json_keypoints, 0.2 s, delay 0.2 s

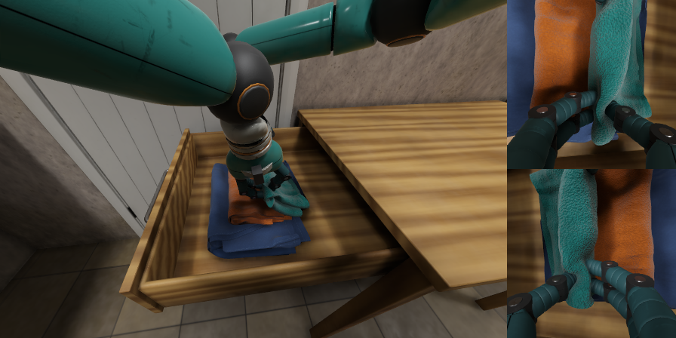R 448 -323 785, -35 2 -94, 57 80 -19, 6, tips 0 -22 144, 12 0 145, -12 2 145. L 342 -241 784, 12 -31 -94, -58 -80 19, 6, tips 0 22 145, 12 -1 145, -12 -2 146. Base. Head -43 40. Camera 170 -58 1050, 56 -52 -64, -68 -73 0
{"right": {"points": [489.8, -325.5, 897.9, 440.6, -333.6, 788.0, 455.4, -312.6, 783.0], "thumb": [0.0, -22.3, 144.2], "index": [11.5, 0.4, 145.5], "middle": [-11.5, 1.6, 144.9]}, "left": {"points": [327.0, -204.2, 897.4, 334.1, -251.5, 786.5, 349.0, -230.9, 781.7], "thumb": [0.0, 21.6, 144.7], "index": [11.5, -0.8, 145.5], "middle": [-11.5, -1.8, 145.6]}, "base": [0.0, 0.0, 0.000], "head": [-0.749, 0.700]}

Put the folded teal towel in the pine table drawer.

{"right": {"points": [508.1, -298.6, 881.0, 457.7, -309.8, 772.2, 468.9, -294.0, 767.2], "thumb": [0.0, 2.9, 133.0], "index": [11.5, -18.1, 134.8], "middle": [-11.5, -15.8, 135.3]}, "left": {"points": [345.6, -178.5, 880.6, 350.9, -227.9, 770.9, 362.2, -212.0, 766.1], "thumb": [0.0, -4.8, 132.5], "index": [11.5, 17.7, 134.6], "middle": [-11.5, 16.6, 134.6]}}
